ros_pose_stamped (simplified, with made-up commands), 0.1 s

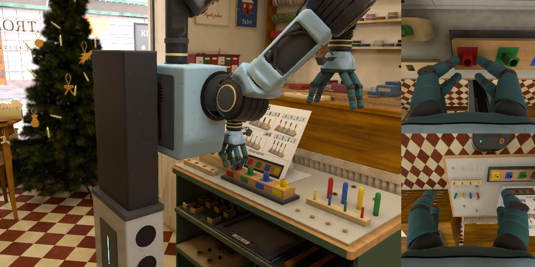R 390 -271 356, 0 0 -100, 0 100 0, 112, tips 19 -66 131, 19 66 131, -19 66 131, -19 -66 131. L 382 112 73, 0 0 -100, 0 -100 0, 27, tips 19 21 131, 19 -22 131, -19 -21 131, -19 21 131. Base. Camera -483 -801 481, 60 77 -23, 79 -61 1
right_pose: {position: {x: 0.3903, y: -0.2711, z: 0.3557}, orientation: {x: -0.001, y: -1.000, z: -0.001, w: 0.001}}
right_gripper: {position: 0.1117}
right_thumb: {thumb_x: 0.0186, thumb_y: -0.0659, thumb_z: 0.1312}
right_index: {index_x: 0.0186, index_y: 0.0657, index_z: 0.1312}
right_middle: {middle_x: -0.0186, middle_y: 0.0657, middle_z: 0.1312}
right_ring: {ring_x: -0.0186, ring_y: -0.0657, ring_z: 0.1312}
left_pose: {position: {x: 0.3819, y: 0.1120, z: 0.0728}, orientation: {x: 1.000, y: 0.001, z: 0.002, w: 0.002}}
left_gripper: {position: 0.0265}
left_thumb: {thumb_x: 0.0186, thumb_y: 0.0212, thumb_z: 0.1305}
left_index: {index_x: 0.0186, index_y: -0.0215, index_z: 0.1306}
left_middle: {middle_x: -0.0186, middle_y: -0.0207, middle_z: 0.1311}
left_ring: {ring_x: -0.0186, ring_y: 0.0211, ring_z: 0.1309}
base: {forward: 0.0000, left: 0.0000, turn_left: 0.000}

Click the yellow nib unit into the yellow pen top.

right_pose: {position: {x: 0.3902, y: -0.2709, z: 0.3557}, orientation: {x: -0.001, y: -1.000, z: -0.001, w: 0.001}}
left_pose: {position: {x: 0.3820, y: 0.1121, z: 0.0984}, orientation: {x: 1.000, y: 0.001, z: 0.002, w: 0.002}}
left_gripper: {position: 0.0264}
left_thumb: {thumb_x: 0.0186, thumb_y: 0.0220, thumb_z: 0.1305}
left_index: {index_x: 0.0186, index_y: -0.0217, index_z: 0.1305}
left_middle: {middle_x: -0.0186, middle_y: -0.0213, middle_z: 0.1309}
left_ring: {ring_x: -0.0186, ring_y: 0.0214, ring_z: 0.1312}
